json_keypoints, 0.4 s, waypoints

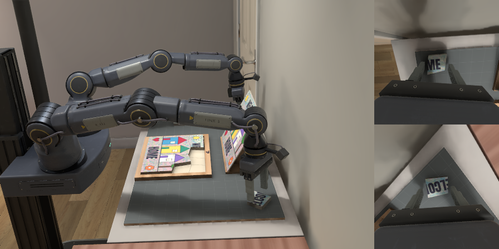R 699 -339 46, 4 -3 -100, -61 -79 0, 70. L 729 301 48, 15 -2 -99, -16 -99 0, 60. Base. Camera 535 -1330 697, -3 92 -39, 100 1 -6
{"right": {"points": [693.9, -334.7, 165.7, 726.7, -303.1, 45.9, 671.3, -374.4, 45.9]}, "left": {"points": [711.1, 303.7, 166.8, 722.5, 261.7, 48.0, 735.0, 340.9, 48.2]}, "base": [0.0, 0.0, 0.000]}

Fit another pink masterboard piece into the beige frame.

{"right": {"points": [693.2, -337.2, 150.6, 725.3, -304.7, 30.8, 669.9, -375.9, 30.6]}, "left": {"points": [711.0, 303.7, 166.9, 722.4, 261.6, 48.1, 734.8, 340.9, 48.3]}, "base": [0.1, 0.0, 0.000]}
